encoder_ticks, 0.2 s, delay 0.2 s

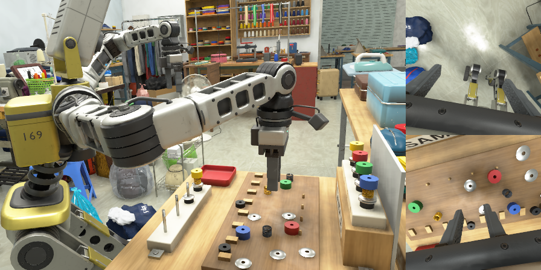R joints 111 80 -99 91 -86 102 -128, 395 -477 91, -1 1 -100, -65 -76 0, 36. L joints 135 44 -110 100 123 -97 52, 404 199 211, 0 0 -100, 0 -100 0, 110. Torso joints 284. Base. Camera 32 -1014 377, 35 89 -27, 92 -38 -6
3312,2963,921,3086,1073,3208,587,36,3582,2546,793,3184,3446,945,2644,110,284,0,0,2048

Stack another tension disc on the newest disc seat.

3274,2928,880,3004,1062,3130,533,36,3583,2544,795,3180,3448,942,2643,110,283,0,0,2048
